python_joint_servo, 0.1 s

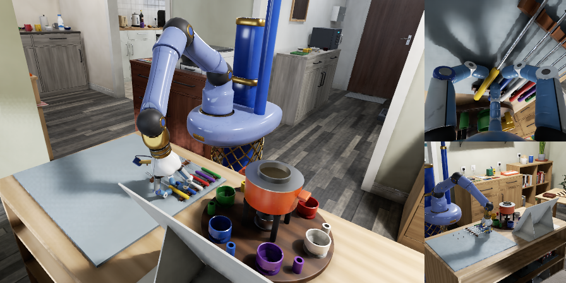R joints -6 54 18 83 -7 58 -154, 506 181 18, -28 6 -96, -96 4 28, 24, tips 0 -20 133, 18 10 133, -18 10 133. Torso joints 462. Base. Camera 1001 690 531, -72 -54 -44, -62 78 6
arm.servo_j([-0.105, 0.949, 0.320, 1.452, -0.130, 1.020, -2.685])
arm.gripper.move(0.024)
arm.move_thumb(0.000, -0.020, 0.133)
arm.move_index(0.018, 0.010, 0.133)
arm.move_middle(-0.018, 0.010, 0.133)
torso.move(0.462)
base.move(0.000, 0.000, 0.000)

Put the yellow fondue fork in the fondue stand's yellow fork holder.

arm.servo_j([-0.105, 0.950, 0.320, 1.451, -0.130, 1.020, -2.685])
arm.gripper.move(0.017)
arm.move_thumb(0.000, -0.016, 0.133)
arm.move_index(0.013, 0.007, 0.133)
arm.move_middle(-0.014, 0.008, 0.133)
